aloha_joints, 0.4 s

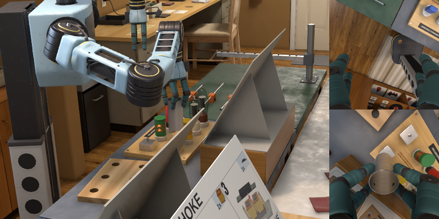R joints 68 38 -71 123 -103 104 146, 383 -112 195, 0 -1 -100, -41 91 -1, 29, tips 19 -22 130, 19 23 131, -19 22 131, -19 -24 131. L joints 89 110 -70 145 -74 100 -53, 272 334 285, 0 0 -100, 0 -100 0, 112, tips 19 66 131, 19 -66 131, -19 -66 131, -19 66 131. Torso joints 759. Base. Camera 343 -1697 754, 0 94 -34, 100 -2 -5
[1.551, 1.926, -1.221, 2.539, -1.292, 1.738, -0.932, 1.00, 0.019, 0.066, 0.131, 0.019, -0.066, 0.131, -0.019, -0.066, 0.131, -0.019, 0.066, 0.131, 1.193, 0.670, -1.231, 2.144, -1.790, 1.823, 2.546, 0.26, 0.019, -0.022, 0.130, 0.019, 0.023, 0.131, -0.019, 0.022, 0.131, -0.019, -0.024, 0.131, 0.759, 0.000, 0.000, 0.000]

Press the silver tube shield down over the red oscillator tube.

[1.554, 1.927, -1.218, 2.539, -1.287, 1.740, -0.931, 1.00, 0.019, 0.066, 0.131, 0.019, -0.066, 0.131, -0.019, -0.066, 0.131, -0.019, 0.066, 0.131, 1.409, 0.278, -1.384, 1.911, -1.690, 1.768, 2.636, 0.13, 0.019, -0.012, 0.127, 0.019, 0.005, 0.125, -0.019, 0.006, 0.125, -0.019, -0.007, 0.125, 0.758, 0.000, 0.000, 0.000]
